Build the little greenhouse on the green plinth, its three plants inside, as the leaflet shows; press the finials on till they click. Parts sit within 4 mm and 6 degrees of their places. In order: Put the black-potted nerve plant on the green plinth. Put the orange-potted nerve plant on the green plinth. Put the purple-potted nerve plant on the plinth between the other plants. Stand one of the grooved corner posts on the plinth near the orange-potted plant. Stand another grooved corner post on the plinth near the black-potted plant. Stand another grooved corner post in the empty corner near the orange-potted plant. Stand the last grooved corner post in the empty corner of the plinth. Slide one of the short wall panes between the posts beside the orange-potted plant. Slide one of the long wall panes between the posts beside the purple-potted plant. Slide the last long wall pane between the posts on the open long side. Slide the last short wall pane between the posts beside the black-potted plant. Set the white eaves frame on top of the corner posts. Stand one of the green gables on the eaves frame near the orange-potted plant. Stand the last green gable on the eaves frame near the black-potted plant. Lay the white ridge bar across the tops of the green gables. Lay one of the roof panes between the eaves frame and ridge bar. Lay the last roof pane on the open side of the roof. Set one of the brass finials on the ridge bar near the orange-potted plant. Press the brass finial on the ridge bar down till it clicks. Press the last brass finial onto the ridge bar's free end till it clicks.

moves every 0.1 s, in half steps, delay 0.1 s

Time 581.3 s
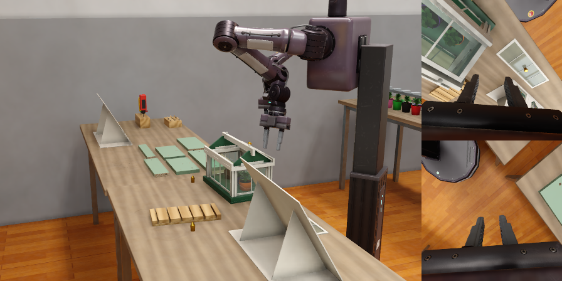C515 R571634820500600500405500531026e626527852 L558633699487596474590500455044e513526691

L527540435500464500500e498564397
L526542434500466500500e512562384
L524546435500466500500e526554381
L526548438500464500500e538544383
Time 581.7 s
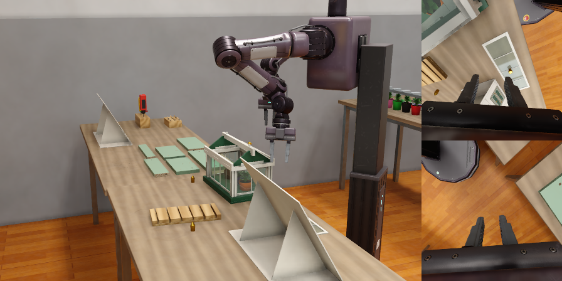C515 R571634820500600500405500531026e626527852 L563641686493595471598500478044e514537674

L524548442500464500500e547530386
L524550445500466500500e555522392
L525552447500466500500e556514407
L523554451500466500500e553510426
